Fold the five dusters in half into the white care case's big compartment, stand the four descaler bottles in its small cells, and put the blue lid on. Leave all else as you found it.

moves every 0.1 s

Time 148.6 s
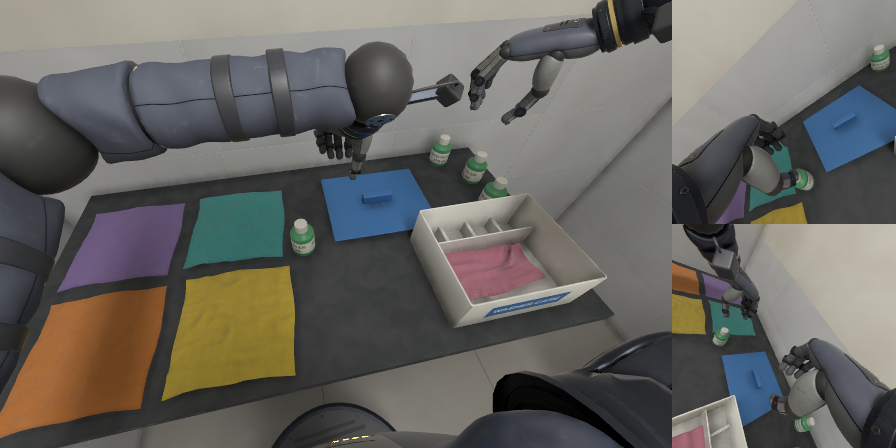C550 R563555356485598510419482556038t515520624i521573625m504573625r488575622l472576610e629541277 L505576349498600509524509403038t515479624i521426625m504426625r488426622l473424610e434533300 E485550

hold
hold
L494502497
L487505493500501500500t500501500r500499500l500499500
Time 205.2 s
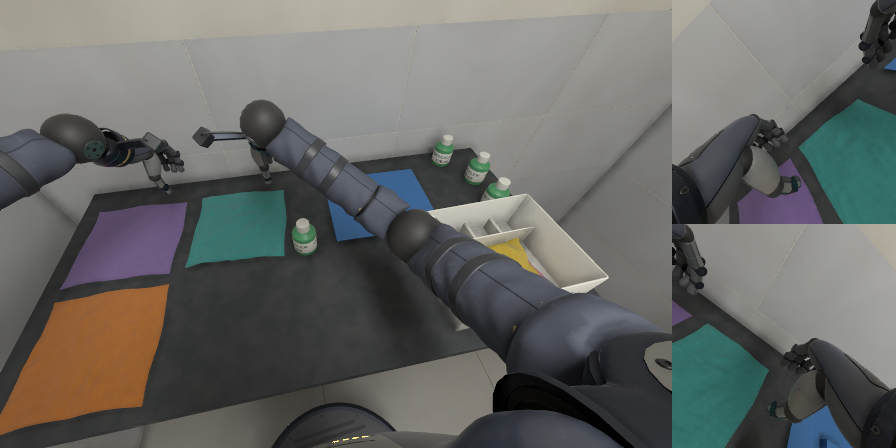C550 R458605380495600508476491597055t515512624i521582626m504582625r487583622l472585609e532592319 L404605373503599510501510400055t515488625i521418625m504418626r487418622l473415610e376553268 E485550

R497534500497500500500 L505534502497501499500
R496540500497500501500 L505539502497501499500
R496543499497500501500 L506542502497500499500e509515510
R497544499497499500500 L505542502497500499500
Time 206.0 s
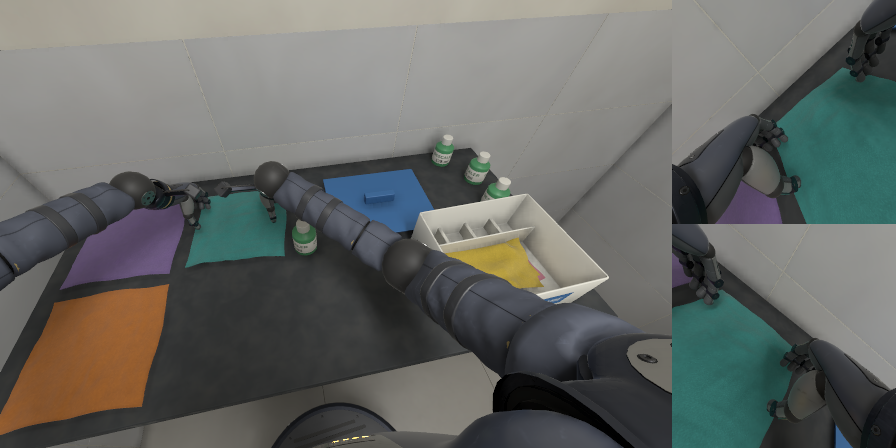C550 R455639379495600501476498597055t515512624i521582626m504582625r487583622l472585609e531602311 L408639374505600502500502400055t515488625i521418625m504418626r487418622l473415610e383568274 E485550

R499522500 L502523500
R500516500 L501516499
R500508500 L500507500
L500502500
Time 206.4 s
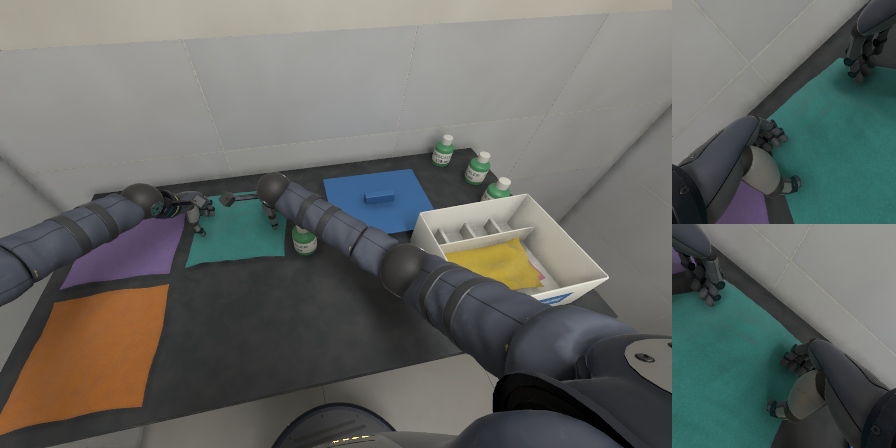C550 R455646379495600500475498597055t515512624i521582626m504582625r487583622l472585609e530604309 L408646374505600502500502400055t515488625i521418625m504418626r487418622l473415610e385572275 E485550

R500500500
Re501497503 L500500500499500500500
hold
hold
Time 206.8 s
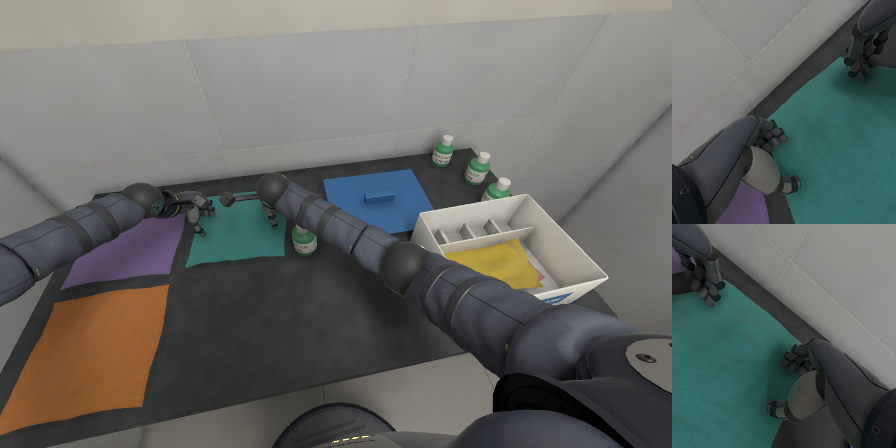C550 R454646379495600500476498597055t515512624i521582626m504582625r487583622l472585609e530603310 L408646374505600501500501400055t515488625i521418625m504418626r487418622l473415610e386572276 E485550

hold
R500503500 L501503499501500500500
R500506500499500500500 L501507499502500500500
L500507499
L499507499
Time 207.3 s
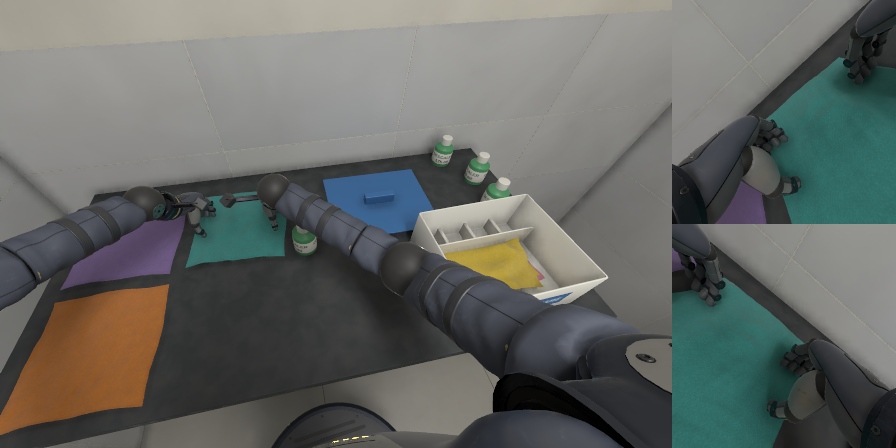C550 R454648380495600500476499597055t515512624i521582626m504583625r487583622l472585609e530603310 L408647374505600503500503400055t514488625i521418625m504418626r487418622l473415610e386573276 E485550

R500503500
Rm501499500 L500506500
Lt501500500
hold
Rt500499500 L499506499
Lt502500500
hold
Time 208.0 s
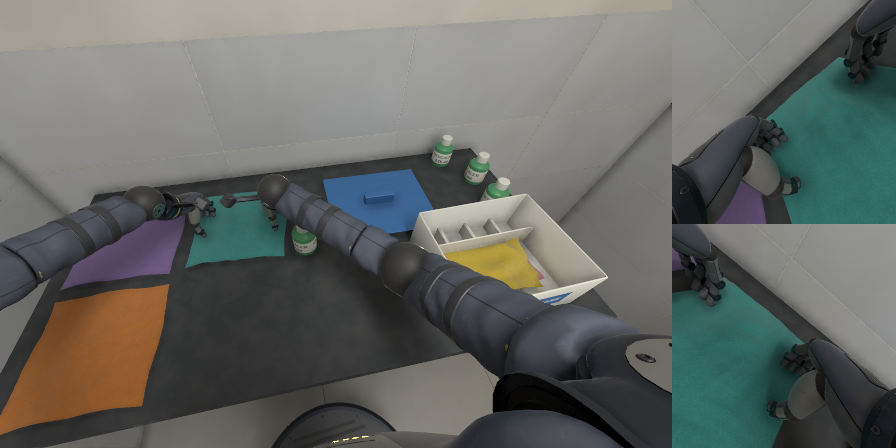C550 R454648380495600500476499597056t515512624i521582626m504583625r487583622l472585609e530603310 L408647374505600503500503400056t514489624i521418625m504418626r487418622l473415610e386573276 E485550

R499504500500500500500
Rt500504500i500496499m500496500r500496500l500495500 Lt501496500i500504500m500505500r500504500l500503500
Rt500505500i500495499m500495500r500495500 Lt501495500i500505500r500505500
R500504500r500495500l500495500 Lm500505500l500503500
Rt501502500i500500501m499500500r500495500l500496500 Lt501497500i500501500m500501500r500506500l500507500
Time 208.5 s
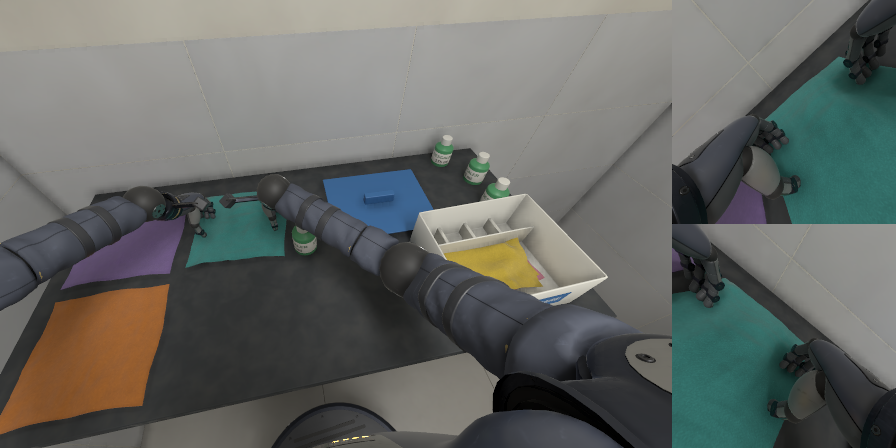C550 R454648380495600500476498597051t514513624i521577625m504580625r487578622l472580609e530603311 L408647374505600503500503400050t514488624i521423625m504422626r487422622l473419610e386573276 E485550

Rt501507500i500498500m500499500r500496500l500496500 Lt501492499i499503499m500502499
Rt501511499i500496500m500498500 Lt501487499i499505499m500503499r500504500
Rt501513499i500494499m500497500r500498500 Lt501486499l500502499
Rt501513499i500495500m500496500r500498500l501498500 L499506501t501486499i500504500m500502500r500502500l500502500
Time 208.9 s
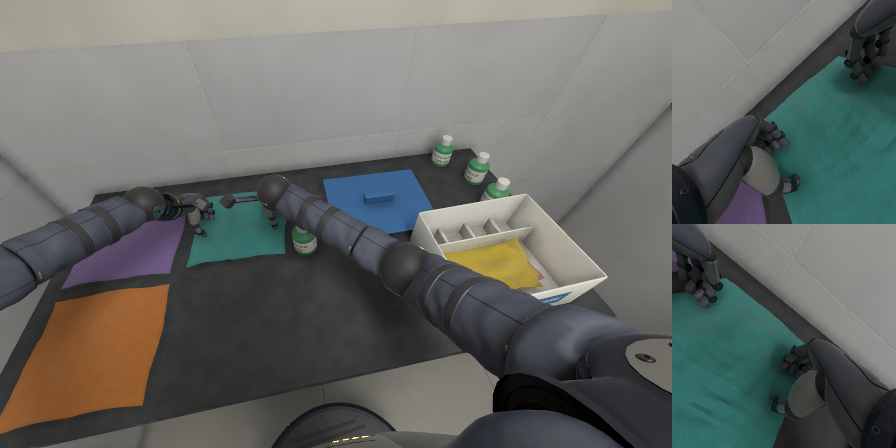C550 R454648380495600500475498597040t515521624i521573625m504580625r487574622l472576609e530603311 L408648374505600502500502400045t514486624i520427625m504425625r487427622l473425609e386573276 E485550

Rt501509499i500495500m500494500r500497500l501497500 Lt501497501i501497501m500498501r500496500l500496500
R500502502t500503500i500497500r500496500l500496500 L500502502500500500500t501497500
Rt500502500i500497500m500493500r500495500l500495500 Lt501496500
R500502500t500502500i500498500m500493500r500496500l500496500 L500502501i500498500
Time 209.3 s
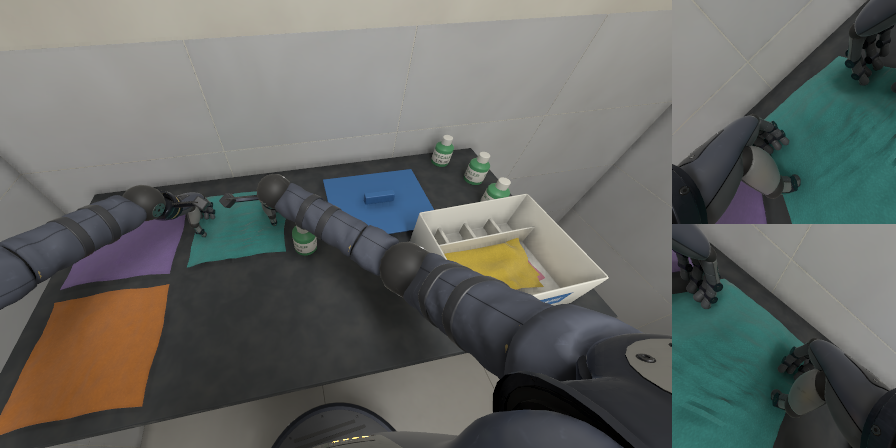C550 R454647380495600501475498597031t515527624i521569625m504576625r487569622l472571609e530603310 L408647374505600502500502400048t515487625i521424626m504424625r487423622l473421610e386573275 E485550

Ri500497500r500496500l500496500 Lt501494500m500499500
Rt500503499m500494499r500497500l500497500
Rt500502500i500498500m500494499r500497500l500497500 Lt501494500
Rt500499500
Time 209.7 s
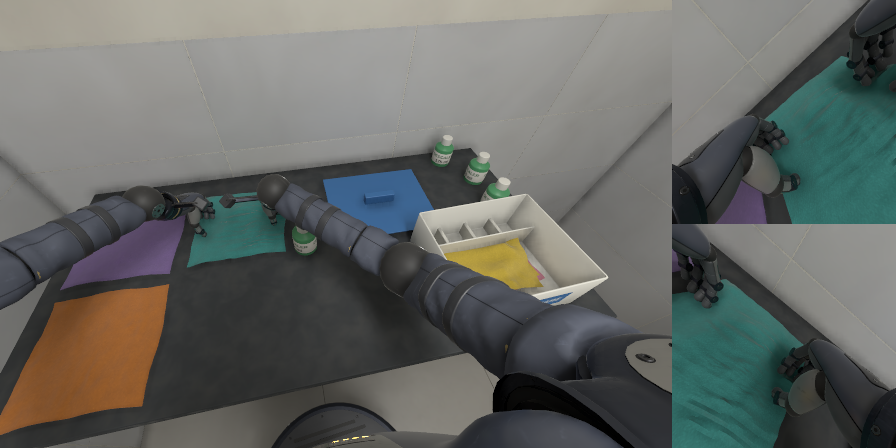C550 R454648380495600501476498597025t516529623i521566625m504572625r487565622l472567609e530603310 L408647374505600502500502400047t515485625i521423625m504423625r487423622l473421610e386573275 E485550

Rr500498500l500498500 Lt501494499
R500502500500500500500t499489501i500509500m500504500r500511500l500511500
R500503500502500501500t499489501i500511500m500506500r500512500 L500504501t501494499
R500504499504500501500t500502501i500498500m500497500r500499500l500499500 L500506501t500497500i500504500m500505500r500505500l500503500
R501505499t500503501i500496500m500496500r500495500l500496500 Lt500499500i500505500
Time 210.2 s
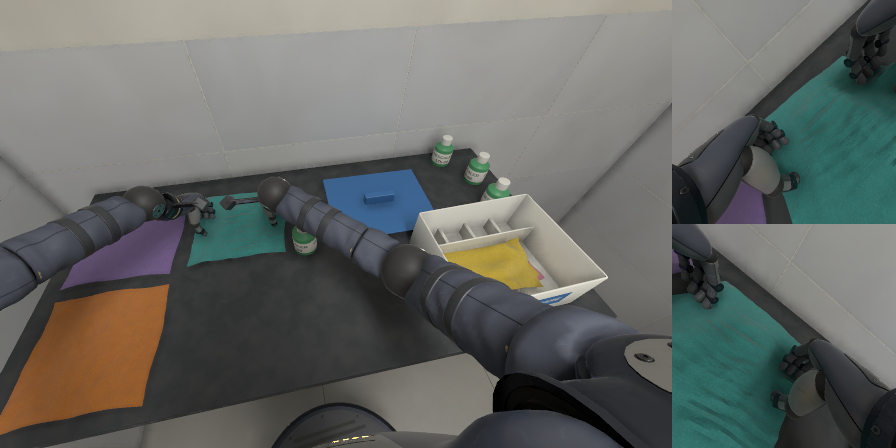C550 R454648380494600504475495597034t515525623i521574625m504575625r487574622l472575609e531604310 L408648374505600502500502400044t515483624i521424625m504424625r487424622l473421609e386573276 E485550

R501505500501500500500i500496500m500493500 Li500505500m500505500l500503500
Ri500496500m500495500r500497500l500497500 Lt501495500i500501500m500501500r500504500l499506500
R500505502m500495500r500498500 Lt501489499i500503499m500501499r500504500
Rt500503500i500498500m500501500r500497500l500496500 L499507500t501485498i500504499m500502499
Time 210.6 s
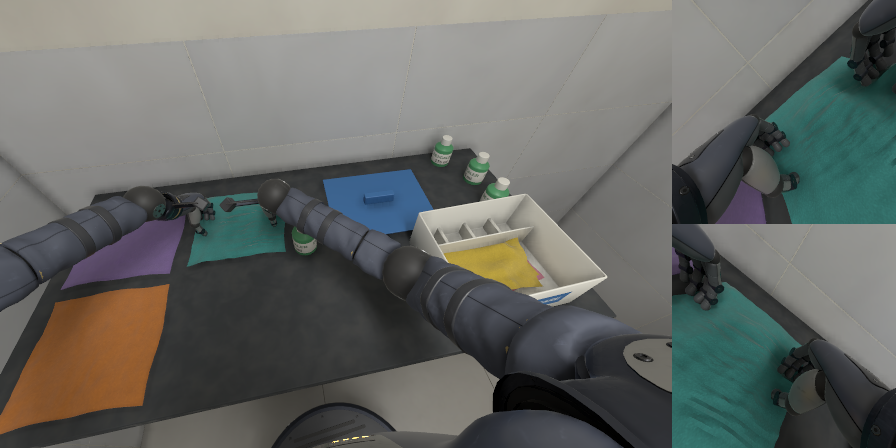C550 R454647380493600505475494597025t515527624i521567625m504568625r487567622l472569609e531605310 L408648374505600502500502400041t515483624i521428625m504427626r487429622l472426610e386573276 E485550

R500504502t501509498i500497499m500499499r500497500l501496500 Lm500503499l500502500
Rt501512497i500495499m500498499r500497500 Li500503500
Lt501487498m500502500r500502500l500502500
Rr500498500 L499506503i500502500
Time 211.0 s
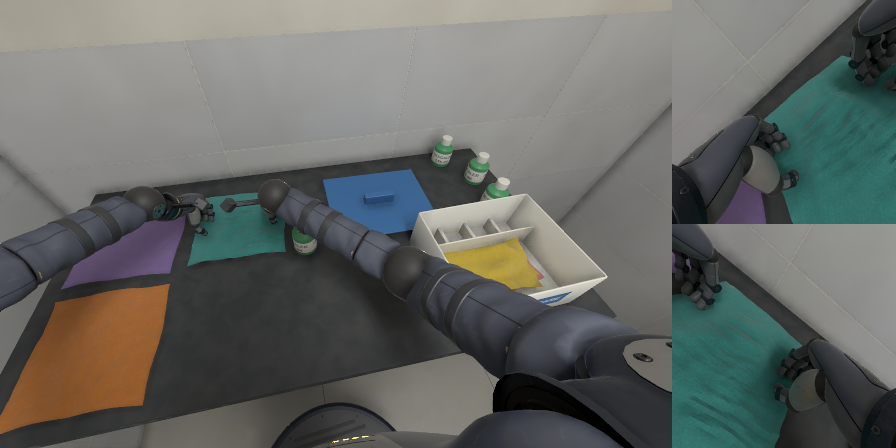C550 R454648380494600505475494597012t516537622i521562624m504566624r487563622l473565609e531605310 L408648374505600502500502400034t515480624i521433625m504430624r487432622l472430610e386573276 E485550

Rt500502500m500498500r500498500l500498500 Lm500502500l500502500
R500503501t500498501i500501500r500498500 Lt501488499r500502500l500502500
Rt499489503i500504501m500500501r500504500l500504500 L500505502t500491499
R500501501t499488503 L500501501500500500500t500493499i500499500l500502500
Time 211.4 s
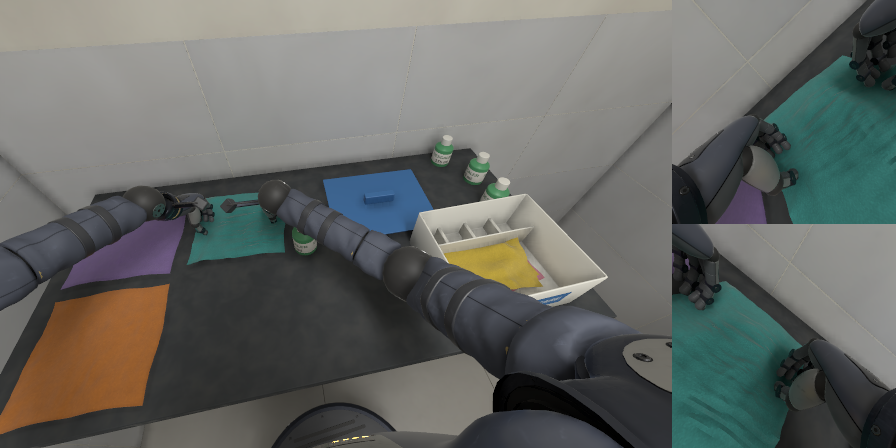C550 R454648380493600505475493597011t516538622i521562624m504565625r487562622l473564609e531605310 L408648374505600502500502400030t515478624i521434625m504432624r487434622l472432610e386573276 E485550

Rt499487503i500503501m500500501 Lr500502500
R500502501t499488502m500500501 L499502502i500500501l500502500
Rt498488502 Lt500498500i500501500m500500501
Rt498487502
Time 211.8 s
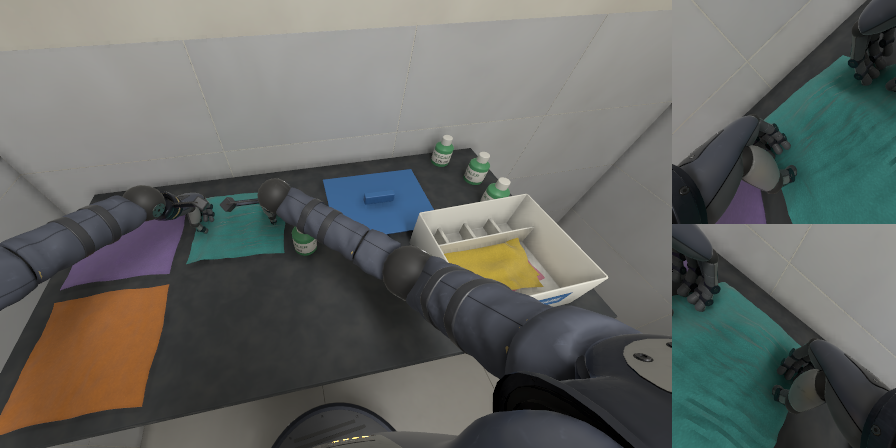C550 R454648380493600505475494597017t516533623i521565625m504565626r487566622l473568609e531605309 L408648374505600501500501400025t515473623i521433625m504432624r487436622l472434610e386573276 E485550

Rt498488502 Lr500501500
Rt498488502 Ll500501500
Lt500499500
R500504499501500500500 L500503500t500500501i500499500
R500505499503500500500t498490502i500499500m500498500r500499500l500499500 L500504500502500500500r500501500
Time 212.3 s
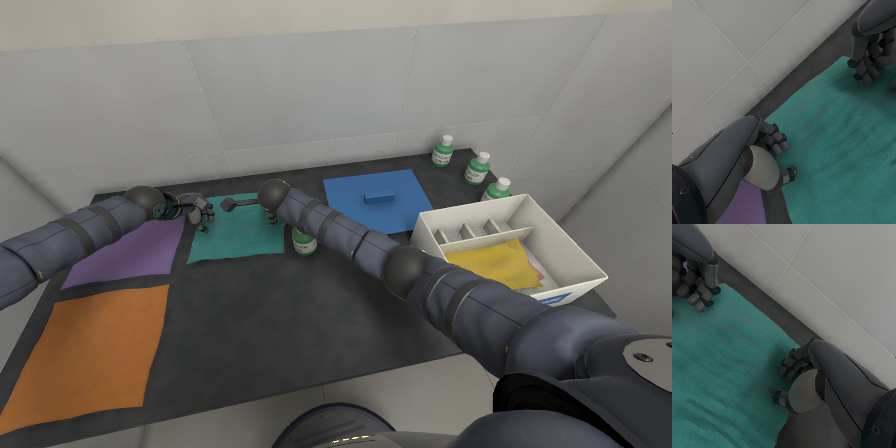C550 R454647380493600506475492597021t515529624i521565625m504565626r487566622l473568609e531605309 L408648374505600502500502400025t515473624i521434625m504433625r487437622l472435610e386573276 E485550

Rt500501501i500495500m500494500r500494500l500495500 L500506499t500496499i500501500m500501500l500501500
R501506499501500500500t500503500 Lt501490498i500505500m500503500
R501506499t500504500i500496500m500496499l500495500 Lt501490497i500505499m500503499r500501500l500501500
Rt501503499i500498499m500498499r500493500l500493500 Lt501491498i500504499m500503499l500501500
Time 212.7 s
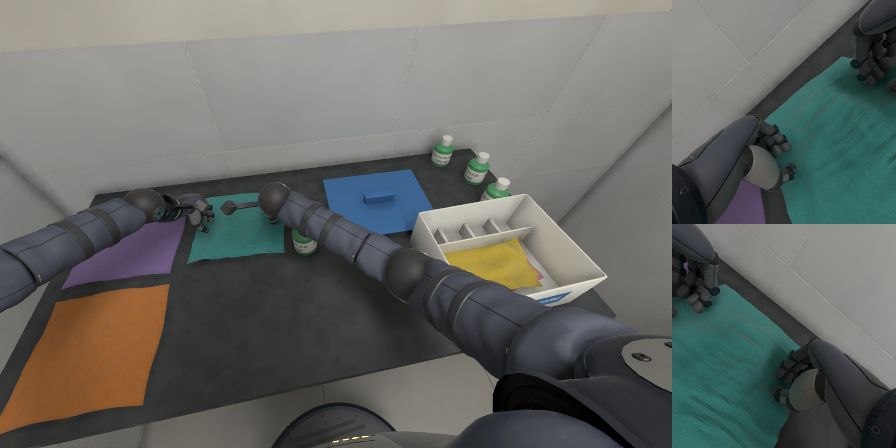C550 R454647380493599508475490596012t515532624i521560625m504559625r487560622l473563610e532606309 L408648374505600504500504400018t515469623i521438624m504435625r487438622l472436610e385574276 E485550

Rt501507498i500496499m500498499l500493500 Lt501491498i500503499m500503499r500502500l500502500
Rt500501500i500499500m500499500r500496500l500496500
Rt501505499i500498500m500499500r500498500l500497500
Rt501509498i500496499m500498499 Lt501493498
